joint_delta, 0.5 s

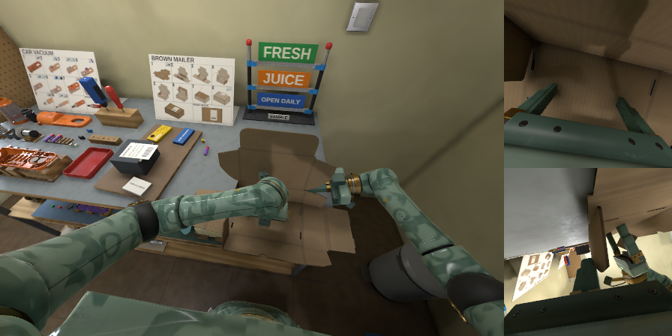R joints 37 31 -33 74 139 -88 117, 496 -121 850, -3 95 -30, -100 -3 0, 0. L joints 49 12 -73 105 72 -124 117, 406 2 797, 25 -1 -97, -3 -100 0, 110. Torso joints 305. Base. Head 8 50. Camera 154 11 1336, 64 9 -77, 14 -99 0

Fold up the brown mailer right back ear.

R527477489436443529487500 L497498496492491508494501 B500500500
